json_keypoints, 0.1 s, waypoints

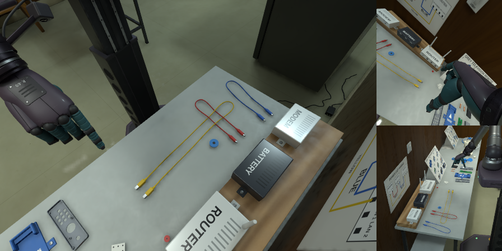R 311 -332 305, 0 0 -100, 100 0 0, 72, tips 15 -12 123, 15 105 124, 6 44 74, -10 40 66, -21 39 60. Base. Camera 621 -338 621, -38 37 -85, 77 63 -7
{"arm": {"points": [311.6, -332.9, 425.0, 265.4, -332.3, 305.2, 357.2, -332.6, 304.9], "thumb": [15.1, -12.3, 123.0], "index": [15.0, 105.4, 123.7], "middle": [6.0, 43.6, 74.2], "ring": [-9.7, 40.3, 66.2], "little": [-21.2, 39.5, 60.0]}, "base": [0.0, 0.0, 0.000]}

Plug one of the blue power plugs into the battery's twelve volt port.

{"arm": {"points": [327.5, -332.2, 420.5, 281.6, -332.1, 300.6, 373.4, -332.1, 300.5], "thumb": [14.9, -12.0, 123.1], "index": [14.8, 105.7, 124.2], "middle": [6.0, 43.5, 74.1], "ring": [-9.8, 40.4, 66.3], "little": [-20.7, 38.6, 59.3]}, "base": [-0.7, 0.2, 0.000]}
